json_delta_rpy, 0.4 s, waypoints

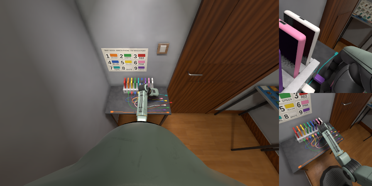R 668 -122 813, 22 7 -97, 17 -98 -3, 1, tips 22 41 128, 24 69 132, 8 53 78, -13 50 69. Base. Camera 102 1 1644, 58 1 -82, 2 -100 0

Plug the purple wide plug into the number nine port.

{"arm": {"position": {"x": 3.1, "y": 1.1, "z": -0.1}, "rotation": {"roll": 0.0, "pitch": -0.1, "yaw": 0.0}, "grip": 0.00, "thumb": {"thumb_x": 2.0, "thumb_y": 7.0, "thumb_z": -3.0}, "index": {"index_x": 1.0, "index_y": -6.0, "index_z": -3.0}, "middle": {"middle_x": 0.0, "middle_y": 0.0, "middle_z": -1.0}, "ring": {"ring_x": 0.0, "ring_y": 1.0, "ring_z": -1.0}}, "base": {"forward": 0.1, "left": 0.0, "turn_left": 0.0}}
